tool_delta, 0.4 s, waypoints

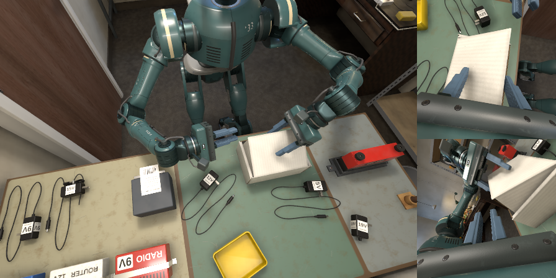R 81 525 275, 92 13 36, 14 77 -62, 16. L 222 554 262, -55 81 -18, -19 8 98, 67. Base. Camera 679, 1 90 44, 100 -1 0

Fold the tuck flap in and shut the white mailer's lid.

R500500500 L495505507506499504498
